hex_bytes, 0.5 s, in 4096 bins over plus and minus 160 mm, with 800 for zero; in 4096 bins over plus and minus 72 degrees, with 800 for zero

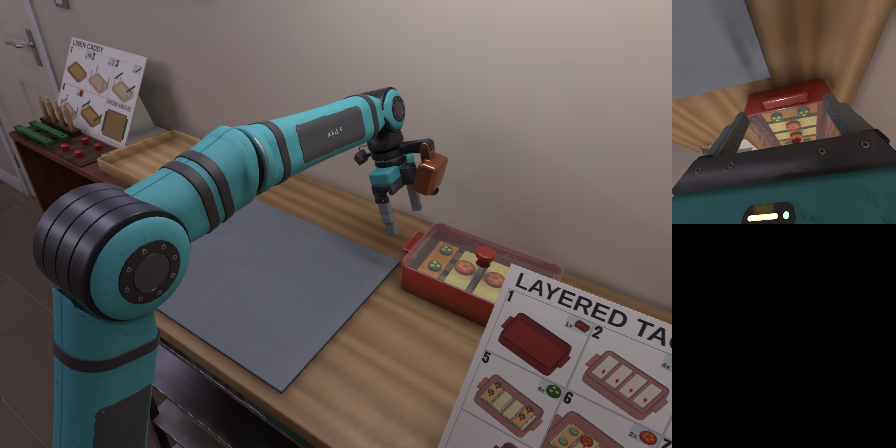R 161 509 768, 31 93 -21, 56 0 83, 104. Camera 620, 2 57 82, 100 -3 0

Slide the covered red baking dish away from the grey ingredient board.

7F17F9A4F8008008010DC
